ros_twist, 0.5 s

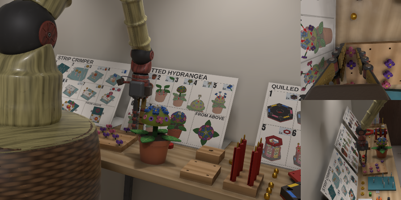R 584 266 50, -1 -1 -100, -87 -50 1, 23. Base. Camera -255 -707 412, 67 72 -19, 74 -66 8

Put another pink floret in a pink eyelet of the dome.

twist: {linear: {x: -0.001, y: -0.078, z: 0.106}, angular: {x: 0.28, y: 0.28, z: -0.01}}
gripper: {position: 0.021}
cmd_vel: {linear: {x: 0.000, y: 0.000}, angular: {z: 0.000}}
